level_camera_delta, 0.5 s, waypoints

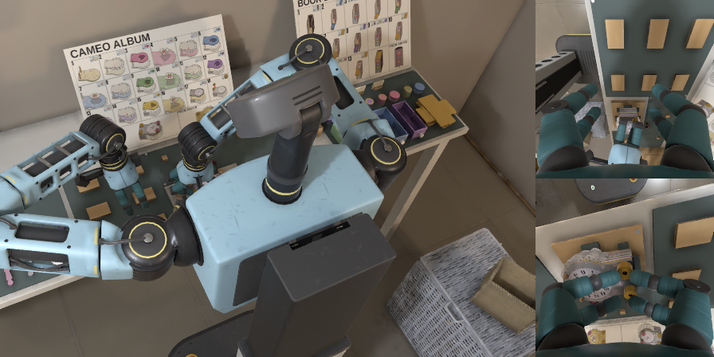R -49 1148 798, -4 99 14, -96 0 -29, 9, tips 19 -12 108, 19 13 109, -19 12 109, -19 -12 108. L -187 1065 715, 16 98 8, -45 0 89, 70, tips 19 43 131, 19 -43 131, -19 -43 131, -19 43 131. Base. Camera 1204, 10 80 59, 99 -12 0

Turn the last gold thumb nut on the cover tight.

R518501496500611500491t500505498i500494496m500494496r500506497 L500500500500500500499t500500500i500500500m500500500r500500500 B500500500
